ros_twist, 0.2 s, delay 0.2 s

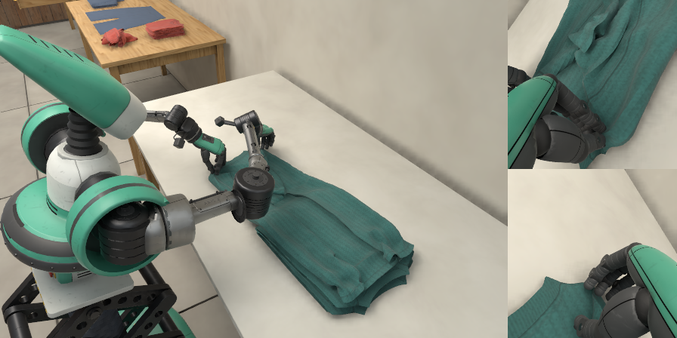R 646 126 22, 8 5 -100, 82 57 10, 32, tips 15 24 124, 21 70 125, 4 70 125, -13 70 121, -28 72 109. L 467 119 20, -1 1 -100, -82 58 1, 0, tips 14 -39 125, 21 -52 126, 6 -44 124, -13 -47 121, -28 -49 109. Base. Camera -21 -795 793, 46 65 -60, 80 -60 -4

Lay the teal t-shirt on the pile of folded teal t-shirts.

right_twist: {linear: {x: 0.001, y: 0.000, z: -0.011}, angular: {x: 0.00, y: 0.00, z: 0.00}}
right_gripper: {position: 0.032}
right_thumb: {thumb_x: 0.000, thumb_y: 0.000, thumb_z: 0.000}
right_index: {index_x: 0.000, index_y: 0.000, index_z: 0.000}
right_middle: {middle_x: 0.000, middle_y: 0.000, middle_z: 0.000}
right_ring: {ring_x: 0.000, ring_y: 0.000, ring_z: 0.000}
right_little: {little_x: 0.000, little_y: 0.000, little_z: 0.000}
left_twist: {linear: {x: 0.000, y: 0.000, z: 0.000}, angular: {x: 0.00, y: 0.00, z: 0.00}}
left_gripper: {position: 0.000}
left_thumb: {thumb_x: 0.000, thumb_y: 0.000, thumb_z: 0.000}
left_index: {index_x: 0.000, index_y: 0.000, index_z: 0.000}
left_middle: {middle_x: 0.000, middle_y: 0.000, middle_z: 0.000}
left_ring: {ring_x: 0.000, ring_y: 0.000, ring_z: 0.000}
left_little: {little_x: 0.000, little_y: 0.000, little_z: 0.000}
cmd_vel: {linear: {x: 0.000, y: 0.000}, angular: {z: 0.00}}
